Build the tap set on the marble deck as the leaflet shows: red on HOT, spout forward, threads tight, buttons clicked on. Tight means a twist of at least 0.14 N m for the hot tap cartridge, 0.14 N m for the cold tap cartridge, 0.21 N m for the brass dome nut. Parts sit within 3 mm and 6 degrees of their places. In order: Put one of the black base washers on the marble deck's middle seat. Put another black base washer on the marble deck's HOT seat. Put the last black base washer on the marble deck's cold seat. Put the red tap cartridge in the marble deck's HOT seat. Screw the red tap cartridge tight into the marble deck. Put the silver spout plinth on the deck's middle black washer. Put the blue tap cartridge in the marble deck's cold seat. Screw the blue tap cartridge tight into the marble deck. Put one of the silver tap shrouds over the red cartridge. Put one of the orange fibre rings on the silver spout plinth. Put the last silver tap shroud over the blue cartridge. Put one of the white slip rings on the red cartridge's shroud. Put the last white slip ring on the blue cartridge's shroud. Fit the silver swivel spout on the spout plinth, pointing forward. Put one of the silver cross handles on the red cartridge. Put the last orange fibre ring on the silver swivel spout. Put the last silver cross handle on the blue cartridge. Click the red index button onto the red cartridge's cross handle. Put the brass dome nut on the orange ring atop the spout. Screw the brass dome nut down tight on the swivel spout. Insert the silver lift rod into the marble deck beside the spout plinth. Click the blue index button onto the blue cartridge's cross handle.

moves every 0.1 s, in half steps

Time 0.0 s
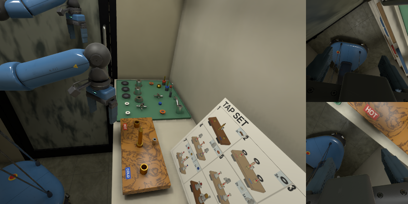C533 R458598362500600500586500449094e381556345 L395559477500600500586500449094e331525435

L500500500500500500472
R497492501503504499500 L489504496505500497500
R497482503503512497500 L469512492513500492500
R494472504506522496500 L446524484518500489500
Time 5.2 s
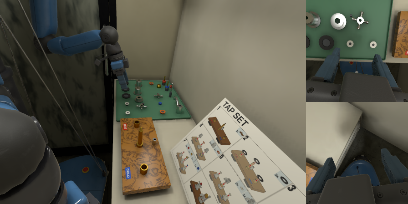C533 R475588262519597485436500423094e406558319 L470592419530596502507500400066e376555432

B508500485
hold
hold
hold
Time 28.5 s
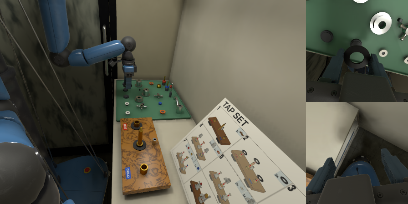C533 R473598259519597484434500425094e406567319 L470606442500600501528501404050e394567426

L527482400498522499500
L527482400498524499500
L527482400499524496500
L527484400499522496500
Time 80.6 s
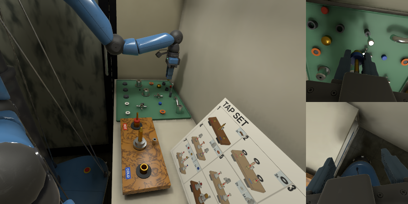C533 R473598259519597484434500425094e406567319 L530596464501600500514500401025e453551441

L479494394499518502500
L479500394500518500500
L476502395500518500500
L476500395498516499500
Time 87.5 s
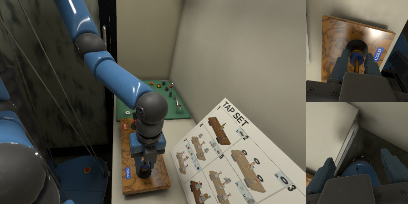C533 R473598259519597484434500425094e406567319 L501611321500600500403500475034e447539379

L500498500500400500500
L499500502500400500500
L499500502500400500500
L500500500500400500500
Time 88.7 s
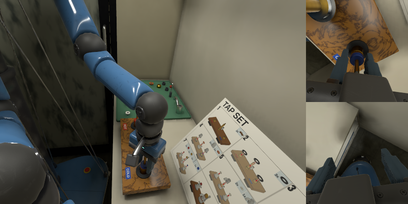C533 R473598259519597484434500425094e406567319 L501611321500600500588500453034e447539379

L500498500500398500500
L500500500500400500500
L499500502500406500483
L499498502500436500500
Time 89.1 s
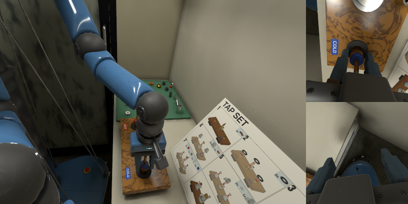C533 R473598259519597484434500425094e406567319 L501610322500600500597500523034e447539379

L500500500500470500500
hold
L500500500501506498500
L500500500501546498500
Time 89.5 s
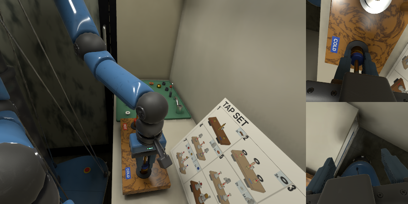C533 R473598259519597484434500425094e406567319 L501611321500600500597500524025e447539379

L500500500500588500500
L500500500500606500500
L500500500500608500490
L500500500500608500500
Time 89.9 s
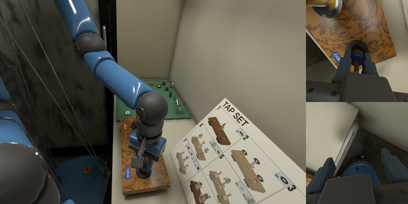C533 R473598259519597484434500425094e406567319 L501611321500600500590500456025e447539379

L498500499500608500500
L498500499499608502500
L498500501499608502500
L498500501500608500500
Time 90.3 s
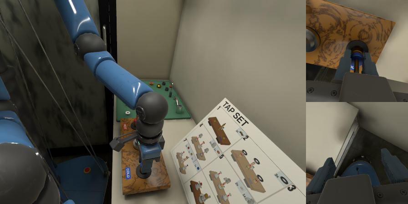C533 R473598259519597484434500425094e406567319 L501611321500600500518500402025e447539379

L498500501500608500500
L498500501499610502500
L498500501500608500500
L498500501500608500500
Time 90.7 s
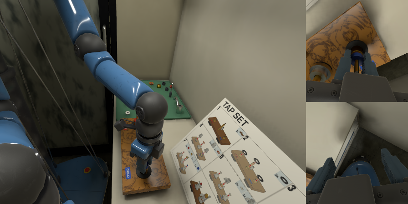C533 R473598259519597484434500425094e406567319 L501611321501600500448500415025e447539379

L498500501501608502500
L498500501502608501500
L499500502500608500500
L499500502500608500500
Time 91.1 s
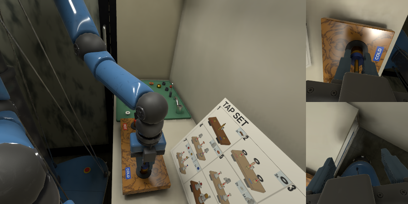C533 R473598259519597484434500425094e406567319 L501611321500600500400500491025e447539379

L499500502500608500500
L499500502502608501500
L499500502500608500500
L499500502500608500500
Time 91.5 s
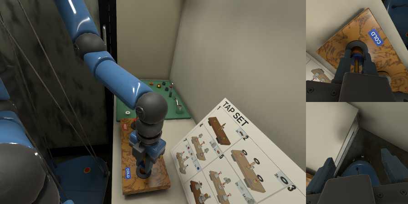C533 R473598259519597484434500425094e406567319 L501611321500600500420500559025e447539379

L499500502502608501500
L499500502500608500500
L499500502500608500500
L499500502502608501500
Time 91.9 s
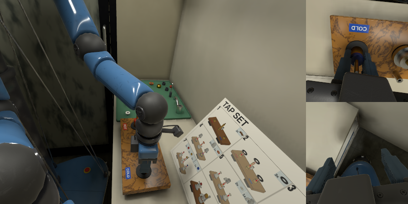C533 R473598259519597484434500425094e406567319 L501611321500600500500500600025e447539379

L499500502500602500500
L499500502500562500500
L499498502502522501500
hold
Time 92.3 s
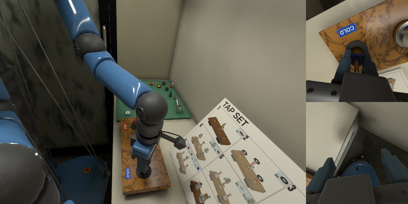C533 R473598259519597484434500425094e406567319 L501611321500600500538500592025e447539379

hold
L500498500500500500510
L500498500500494500509
L500498500500458500500
L500498500500418500500
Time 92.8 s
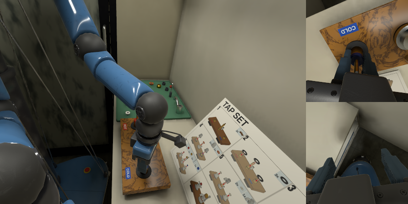C533 R473598259519597484434500425094e406567319 L501611321500600500532500595025e447539379

L499500502500402500500
L499500502500400500500
L500500500502400501500
L500500500502400501500
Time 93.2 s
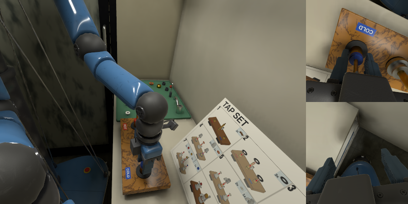C533 R473598259519597484434500425094e406567319 L501611322500600500451500587034e447539379

L500498500500400500500
L500500500500402500500
L500500500500402500500
L500498500500400500500
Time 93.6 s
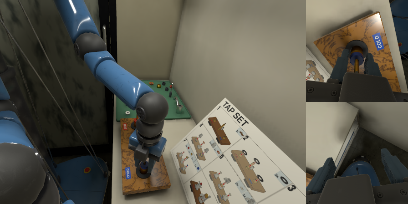C533 R473598259519597484434500425094e406567319 L501611321500600500405500530034e447539379

L498498499500400500500
L500500500500400500500
L500500500500402500500
L500500500500400500500
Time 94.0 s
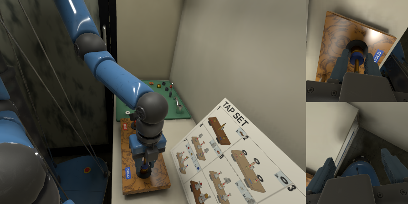C533 R473598259519597484434500425094e406567319 L501611321500600500407500464034e447539379

L499500502500400500500
L499500502500402500500
L500498500500402500500
L498498499500400500500
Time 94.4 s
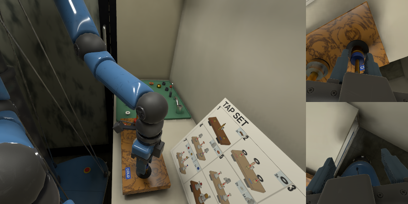C533 R473598259519597484434500425094e406567319 L501611322500600500466500406034e447539379

L498500499500400500500
L500500500500400500500
L500498500500400500500
L500500500500402500500
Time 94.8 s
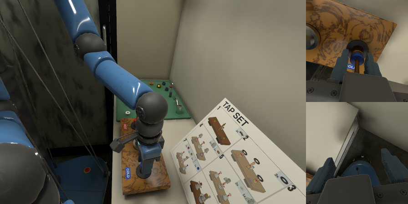C533 R473598259519597484434500425094e406567319 L501611321500600500542500409034e447539379

L500500500500402500500
L500498500500400500500
L500498500500400500500
L500500500500400500500
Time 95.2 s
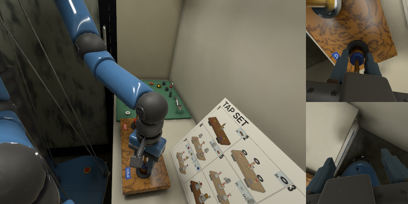C533 R473598259519597484434500425094e406567319 L501611321500600500593500463034e447539379

L500500500500400500500
L500500500500408500483
L500500500500438500500
L499500502500470500500
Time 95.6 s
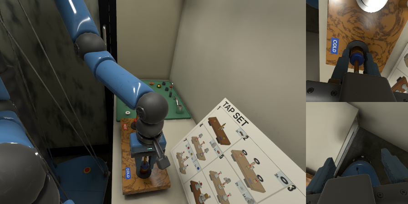C533 R473598259519597484434500425094e406567319 L501611321500600500596500526026e447539379

hold
L499498502500506500500
L499498502500546500500
L500500500500588500500
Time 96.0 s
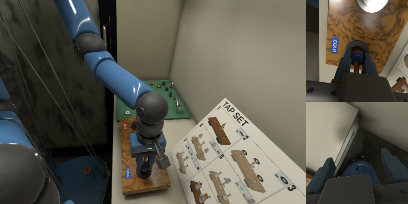C533 R473598259519597484434500425094e406567319 L501611321500600500599500516025e447539379

L500500500500606500500
L499500502500608500490
L499500502500608500500
L499500502500608500500
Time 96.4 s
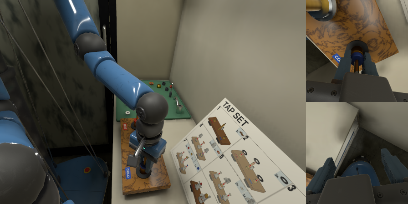C533 R473598259519597484434500425094e406567319 L501611321500600500579500439025e447539379

L499500502500608500500
L499500502500608500500
L499500502500608500500
L499500502500608500500
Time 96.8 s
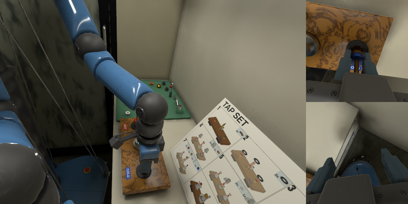C533 R473598259519597484434500425094e406567319 L501611321500600500518500402025e447539379

L499500502500608500500
L499500502500608500500
L499500502500608500500
L499500502500608500500
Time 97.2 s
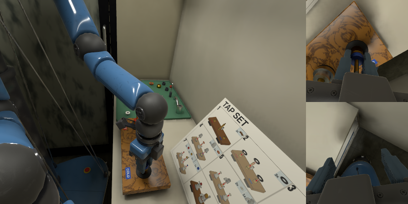C533 R473598259519597484434500425094e406567319 L501611321500600500432500427025e447539379

L499500502500608500500
L499500502500608500500
L499500502500608500500
L499500502502608501500
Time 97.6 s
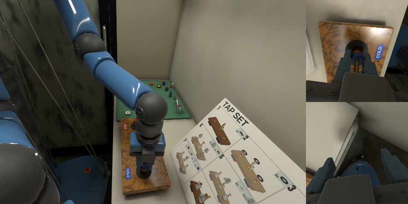C533 R473598259519597484434500425094e406567319 L501611321501600500400501501025e447539379

L499500502502610501500
L499500502500608500500
L499500502500608500500
L499500502502608501500
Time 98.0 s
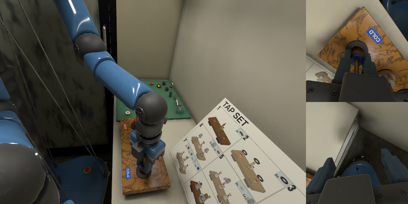C533 R473598259519597484434500425094e406567319 L501611321501600500426501568025e447539379

L499500502502608501500
L499500502500608500500
L499500502502608501500
L499500502502602501500
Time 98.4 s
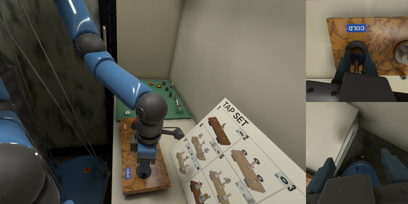C533 R473598259519597484434500425094e406567319 L501611321500600500511500599025e447539379

L499498502500562500500
L499498502500522500500
hold
hold
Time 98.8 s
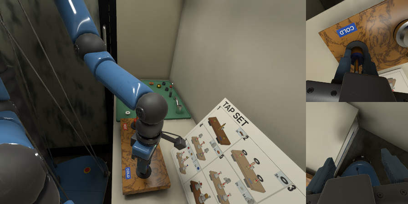C533 R473598259519597484434500425094e406567319 L501611321500600500538500592025e447539379

L499498502500500500510
L499498502502494501509
L499498502502458501500
L500498500500418500500
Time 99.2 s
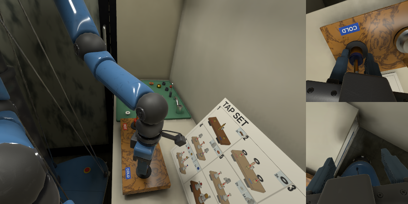C533 R473598259519597484434500425094e406567319 L501611322500600500526500597034e447539379

L500500500500400500500
L500500500500400500500
L500498500500402500500
L500498500500400500500
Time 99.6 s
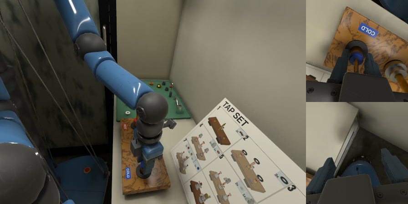C533 R473598259519597484434500425094e406567319 L501611322500600500444500583034e447539379

L500500500500400500500
L498500499500400500500
L498500499500400500500
L500500500500400500500
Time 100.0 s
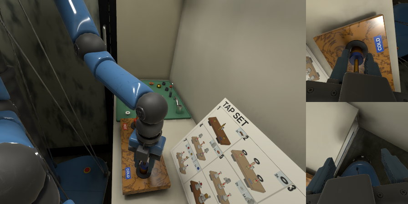C533 R473598259519597484434500425094e406567319 L501611321500600499402500520034e447539379

L500500500502402501500
L500498500502402501500
L500498500500400500500
L500500500500400500500
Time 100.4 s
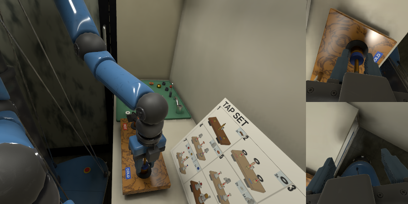C533 R473598259519597484434500425094e406567319 L501611321500600500416500446034e447539379

L499500502500402500500
L500498500501402498500
L500500500500400500500
L500500500500400500500
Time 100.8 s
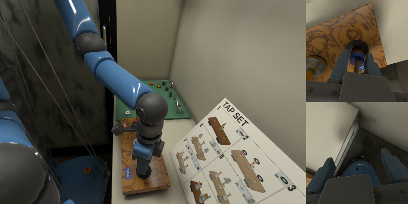C533 R473598259519597484434500425094e406567319 L501611322500600500476500403034e447539379

L500500500500400500500
L498498499500400500500
L500498500500402500500
L500500500500402500500
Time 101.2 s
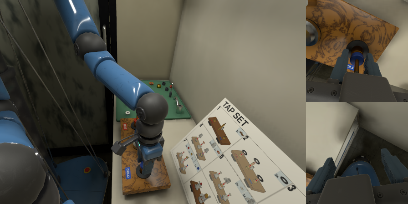C533 R473598259519597484434500425094e406567319 L501611321500600500550500413034e447539379

L500500500501400498500
L500500500501400498500
L500500500500400500500
L499498502500400500500
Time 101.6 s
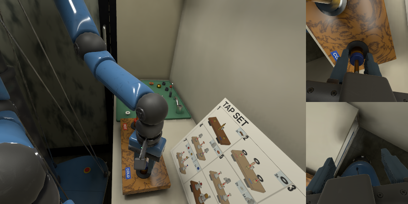C533 R473598259519597484434500425094e406567319 L501611321500600500596500472034e447539379

L500498500500402500500
L500500500500408500483
L500500500500436500500
L500500500500468500500
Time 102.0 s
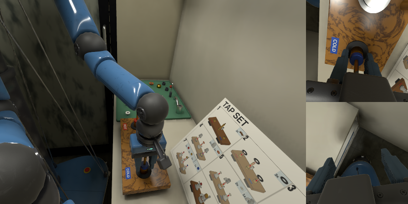C533 R473598259519597484434500425094e406567319 L501611321500600500596500529030e447539379

hold
L500498500501506498500
L500498500500544500500
L500498500500584500500
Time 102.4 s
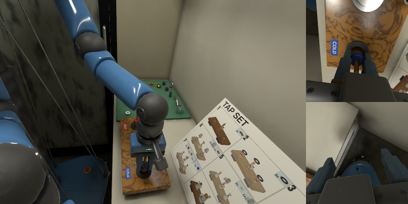C533 R473598259519597484434500425094e406567319 L501611321500600500600500508025e447539379

L500498500498600499500
L500498500498600499500
L500498500500600500500
L500498500500600500500
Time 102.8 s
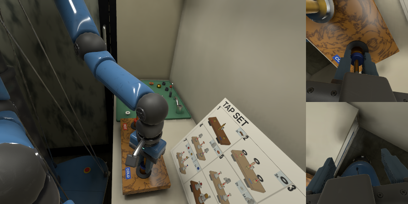C533 R473598259519597484434500425094e406567319 L501611321500600500577500436025e447539379

L498498499500600500500
L498498501500602500500
L498498501500602500500
L498498501500600500500
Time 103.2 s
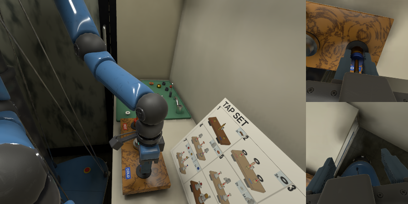C533 R474598259519597484434500425094e406567319 L501611321500600500520500402025e447539379

L498498501499602502500
L498498501499602502500
L498498501500600500500
L498498501500600500500
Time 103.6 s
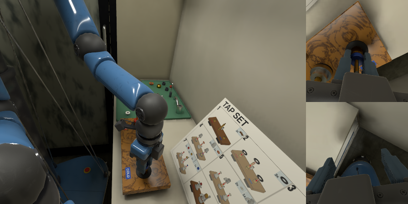C533 R473598259519597484434500425094e406567319 L501611321501600500445500416025e447539379

L498498501499602502500
L499498502500602500500
L499498502500600500500
L499498502500600500500
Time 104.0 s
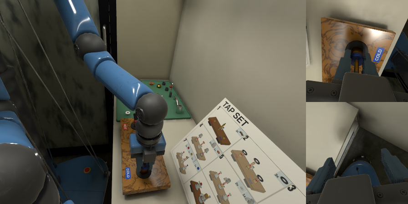C533 R473598259519597484434500425094e406567319 L501611321500600500401500488025e447539379

L499498502500602500500
L499498502502602501500
L499498502502600501500
L499498502500592500500
